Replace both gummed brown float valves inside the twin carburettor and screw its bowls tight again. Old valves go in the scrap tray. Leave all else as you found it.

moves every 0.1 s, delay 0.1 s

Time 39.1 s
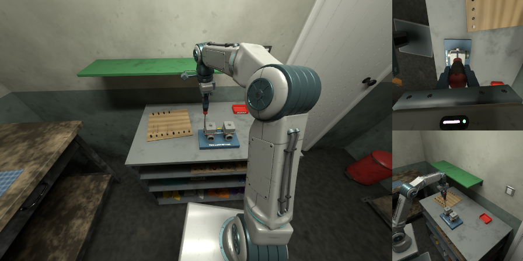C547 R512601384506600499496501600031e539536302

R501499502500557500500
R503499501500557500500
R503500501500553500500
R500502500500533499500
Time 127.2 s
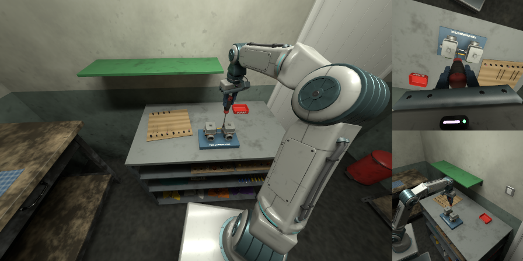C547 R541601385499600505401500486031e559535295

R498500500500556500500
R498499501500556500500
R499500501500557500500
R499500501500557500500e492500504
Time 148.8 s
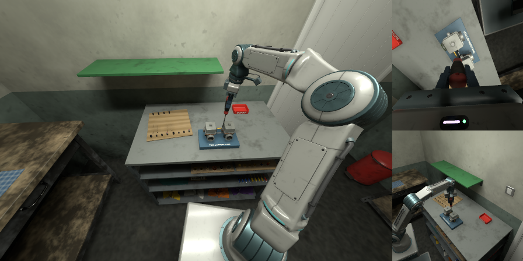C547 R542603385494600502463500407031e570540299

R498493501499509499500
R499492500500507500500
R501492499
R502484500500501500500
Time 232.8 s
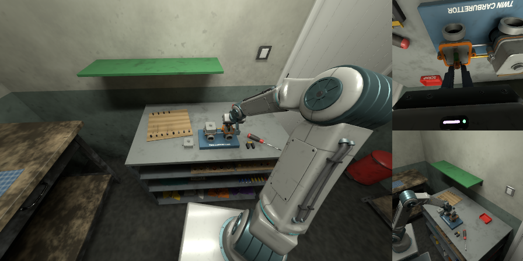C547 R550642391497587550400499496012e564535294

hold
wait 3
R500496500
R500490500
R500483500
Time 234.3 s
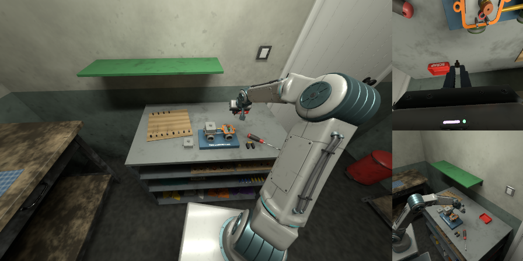C547 R564635414502585553400500505010e571542303

R533514553504506499500
R534514553503506500500
R532513553503506500500
R532514553504506499500
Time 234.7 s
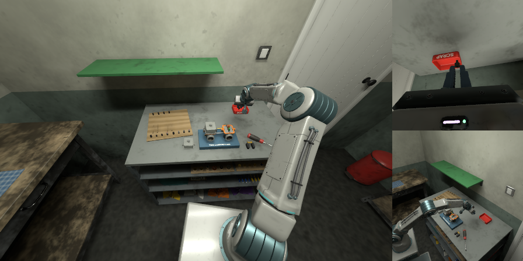C547 R578641436507583556401500513010e577558319

R532514552504506499500
R528514546504505499500
R524515539503504499500
R519516531503504499500
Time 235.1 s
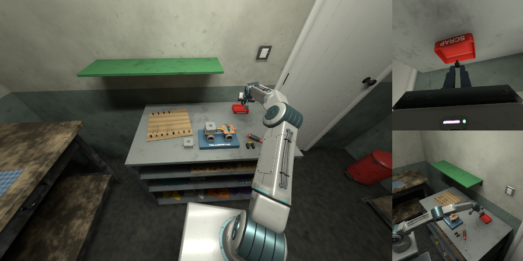C547 R592648458513580559402500521010e576587337

R512521520
R505522510
R502513504
hold
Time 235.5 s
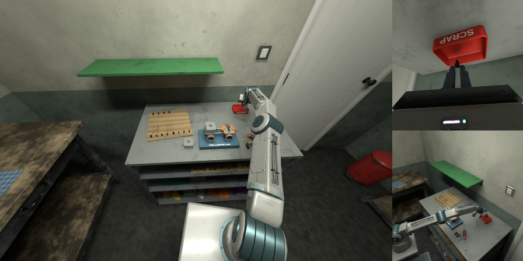C547 R595656464514579560403500523010e573600342

hold
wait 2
R500506501
R500512502
R499517502
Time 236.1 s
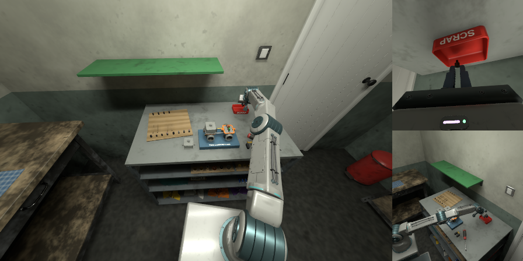C547 R595657465514579560403500523010e573602343

R499518500
R500516499
R501514499500500500512
R500509500
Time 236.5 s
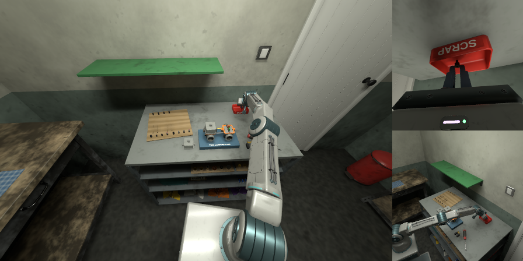C547 R595664465514579560403500523010e573604343

R500503500
hold
hold
hold
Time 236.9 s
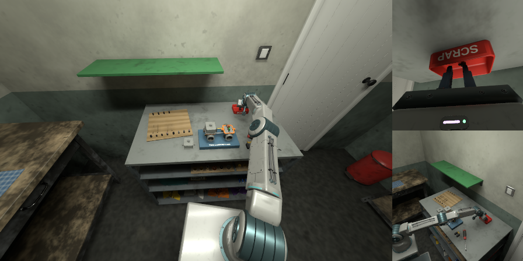C547 R595666465514579560403500523022e573606344

hold
hold
hold
R500488500
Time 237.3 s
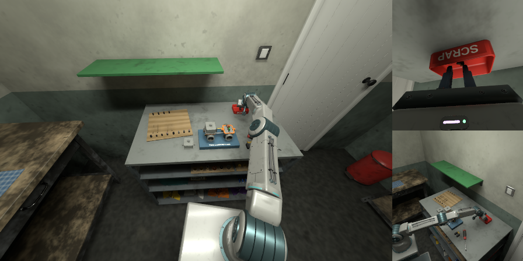C547 R595666465514579560403500523022e573606344

R500477500
R500476500
R499482499
R496480498
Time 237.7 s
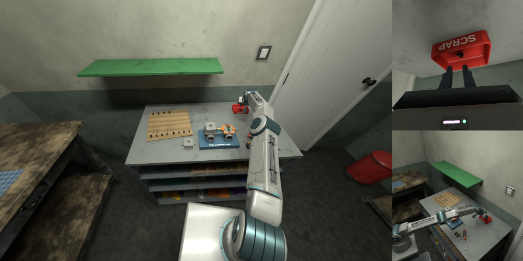C547 R595659465514579560403500523022e573603343

R490475494499501500500
R475479486499504501500e498459489
R461489478499507501500e491447485
R453496472498509501500e479448486
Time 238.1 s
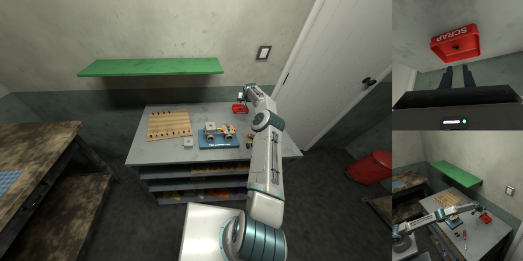C547 R590650462515579559403500526022e572591340

R448499469498510501500e469454487
R446501468498510501500e464461489
R446501468498510501500e460467489
R446501468497510502500e459473489
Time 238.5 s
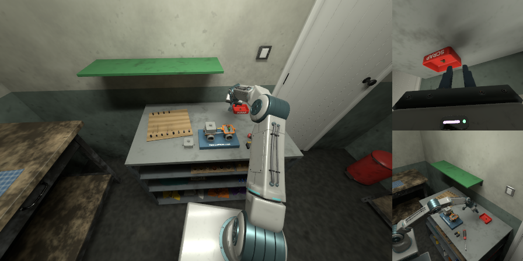C547 R569649449522581555408499539022e560571335

R446501468497510502500e460478489
R447500468498510501500e462482489
R447500468498510501500e463485489
R446501469498509501500
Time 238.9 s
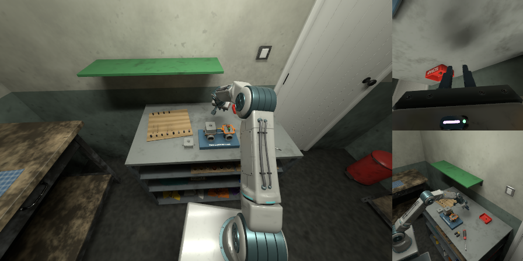C547 R543649434529583548415499553022e539559329

R446500469497509501500
R446500468497510501500
R446501468498510501500
R445500469498510501500
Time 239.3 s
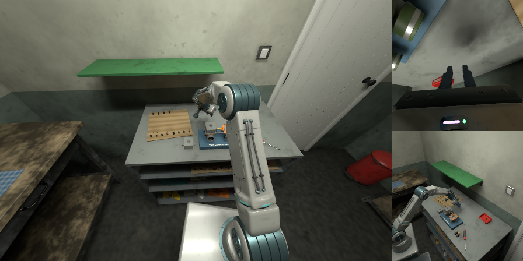C547 R520649421534585541424499565022e525556324

R446500469498509501500
R449506470498509501500
R452515472498509501500e475510499
R466523480498506501500
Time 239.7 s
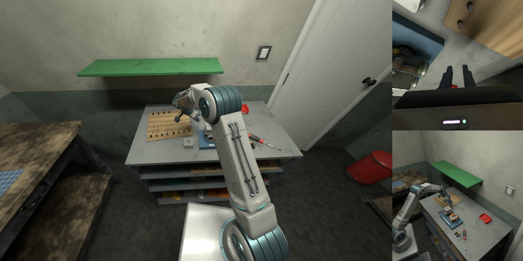C547 R497651408538586534434500575022e512558322

R484528490499503501500
R496520497
R499509499
R500501500
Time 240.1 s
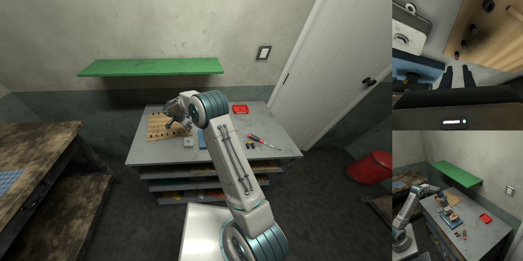C547 R491660404539587531437500578022e509562323

hold
hold
hold
R500503500
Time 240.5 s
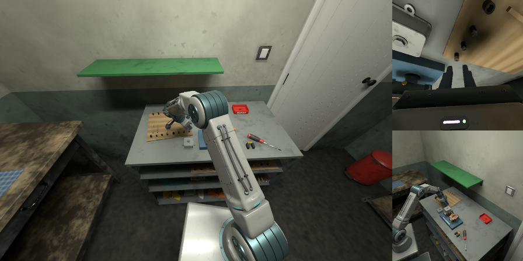C547 R491660404539587531437500578022e509562323

R500506500500499499500
R500507500
R500507500
R501507500
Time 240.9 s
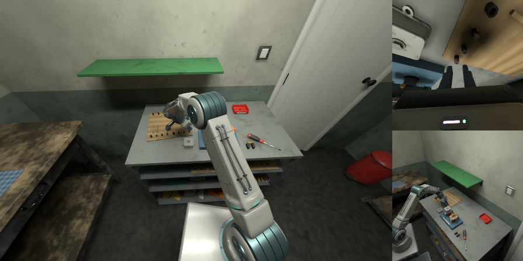C547 R491662404539586532436501577022e508563324

R500506500
R500503500
hold
R501500500500500500478
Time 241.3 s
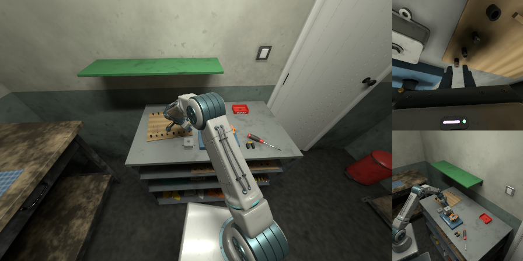C547 R491665404539586532436501577022e508564324

hold
hold
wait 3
R500496500
R500492500
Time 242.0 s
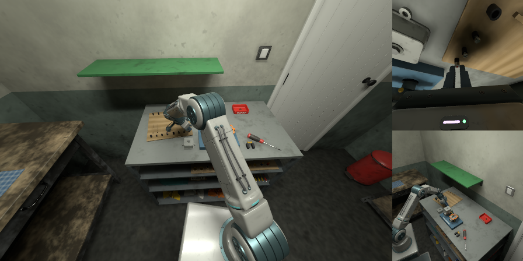C547 R491664404539586532436501577010e508564324

R500488499
R500485500
R500478500
R501469500
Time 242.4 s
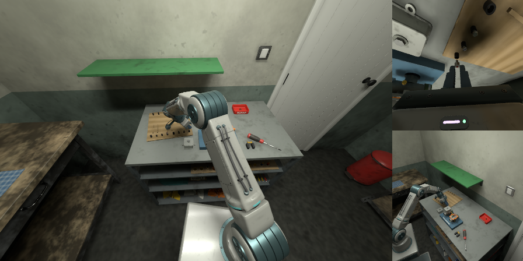C547 R491658404539586532436501577010e509561322

R504456499
R510449498500499500500
R524452496500490500500
R538463493500481500500
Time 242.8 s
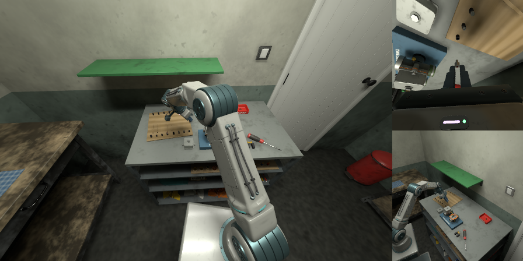C547 R494640404538586533434500575010e513554318

R550476491500477501500e546464470
R554486489499476501500
R556492489499476500500
R555492489500476500500
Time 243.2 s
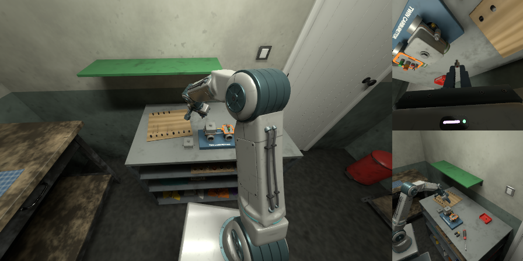C547 R515631399524587543413500549010e530539305

R554492489500476500500
R553493489500476500500
R549496489500477500500
R546499490500477500500
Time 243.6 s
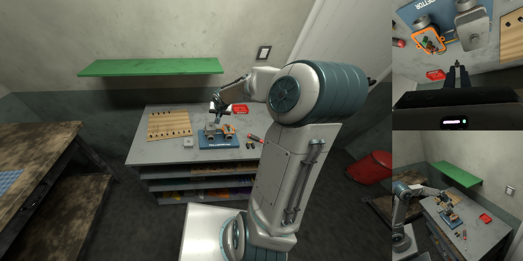C547 R537628395508587549401500516010e545532293

R536506492500482500500
R523516496
R509518499
R502511499
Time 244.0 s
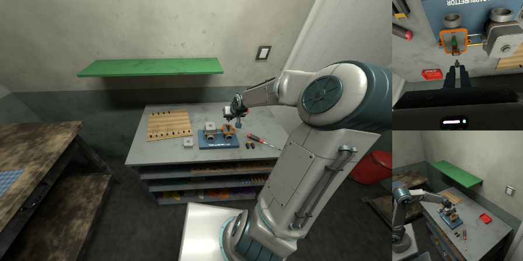C547 R550632392497587550400499496010e558532289

hold
hold
hold
R501504501
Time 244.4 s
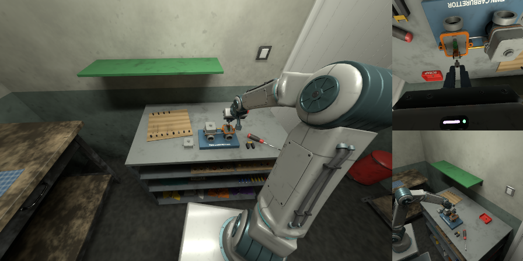C547 R550634391498587550400499496010e558532290

R501507500500499501500
R501510500
R501510500
R499509500
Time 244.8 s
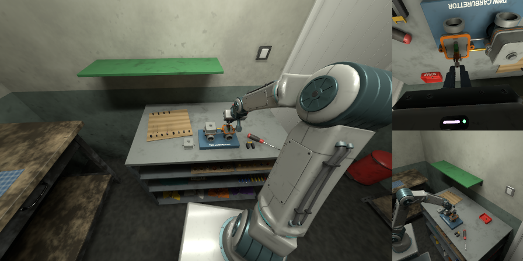C547 R550637391496587550400498495010e559533291

R500508499
R500507500
R500506500
hold
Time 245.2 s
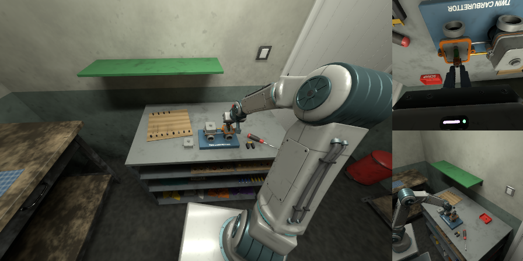C547 R550640391496587550400498495010e559534293

hold
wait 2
R500501500
R500503500
R500503500
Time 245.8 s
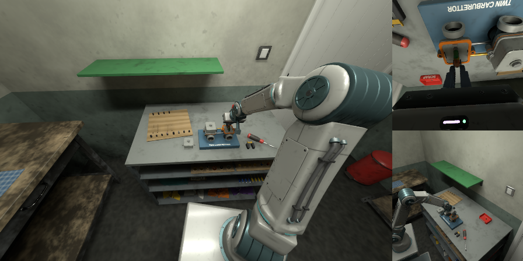C547 R550641391496587550400498495010e559534294

R500502500500500500510
R500501500500500500506
hold
hold
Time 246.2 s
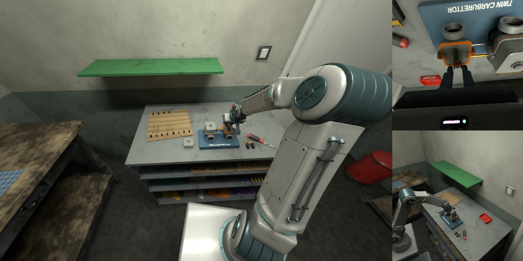C547 R550642391496587550400498495018e559534295

R500498500
R500488499
R500479500
R500478500
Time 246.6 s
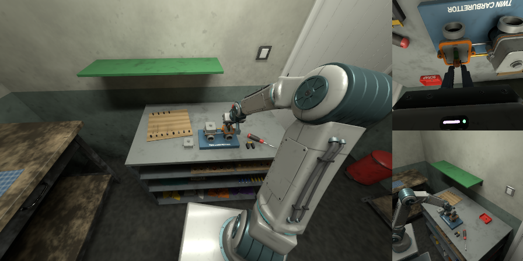C547 R550639391496587550400498495016e559533292

R501483499
R507488497497500500500
R514492492494500500540
R527506486489500499540
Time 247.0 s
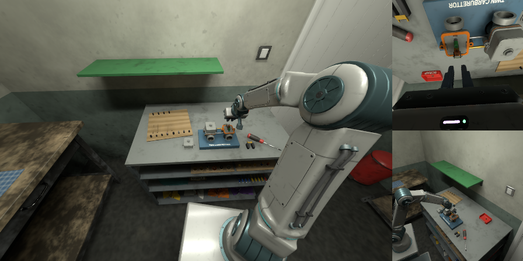C547 R551632391496587548400498496016e560532289

R538520480485500499530
R544528478482500499500
R545529476481500498500
R544529476481500498500
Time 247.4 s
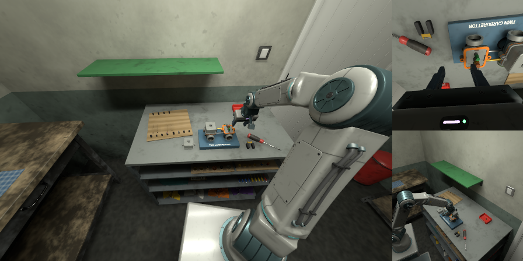C547 R568640382498596526400499496057e569536293

R542531477482501498500
R535537481485501499500
R525540486489500499500
R514536492
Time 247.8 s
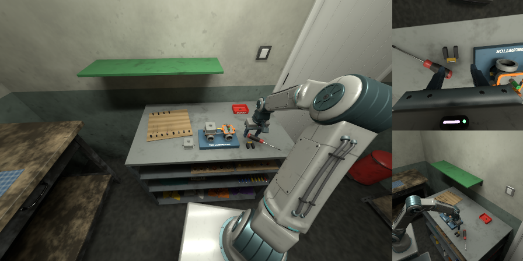C547 R584655373499600503400499497057e578545302

R505527497
R501514499500500500500
R500505500
hold
